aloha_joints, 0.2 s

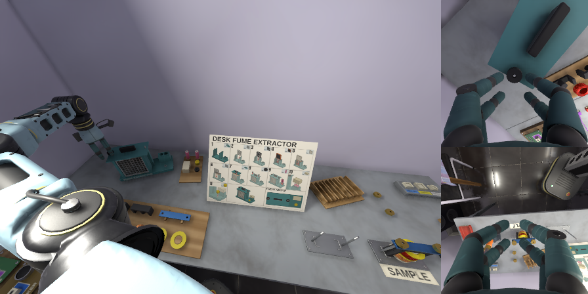R joints -12 125 3 85 -55 84 63, 432 -496 323, 0 0 -100, -41 91 0, 15, tips 19 -16 131, 19 16 131, -19 16 131, -19 -15 131. L joints 77 109 -87 62 98 -84 37, 198 745 174, 0 0 -100, -11 -99 0, 33, tips 18 25 132, 19 -25 131, -19 -24 131, -19 25 131. Torso joints 741. Base. Head 36 42. Camera 119 50 628, 60 44 -67, 59 -81 0
[1.349, 1.894, -1.522, 1.079, 1.711, -1.465, 0.642, 0.30, 0.018, 0.025, 0.132, 0.019, -0.025, 0.131, -0.019, -0.024, 0.131, -0.019, 0.025, 0.131, -0.202, 2.175, 0.060, 1.479, -0.965, 1.474, 1.108, 0.14, 0.019, -0.016, 0.131, 0.019, 0.016, 0.131, -0.019, 0.016, 0.131, -0.019, -0.015, 0.131, 0.741, 0.000, 0.000, 0.000, 0.627, 0.732]

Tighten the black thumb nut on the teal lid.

[1.348, 1.891, -1.544, 1.076, 1.723, -1.446, 0.666, 0.30, 0.018, 0.025, 0.132, 0.019, -0.024, 0.131, -0.019, -0.024, 0.131, -0.019, 0.025, 0.131, -0.201, 2.175, 0.060, 1.479, -0.965, 1.474, 1.108, 0.14, 0.019, -0.015, 0.131, 0.019, 0.016, 0.131, -0.019, 0.016, 0.131, -0.019, -0.016, 0.131, 0.741, 0.000, 0.000, 0.000, 0.626, 0.732]
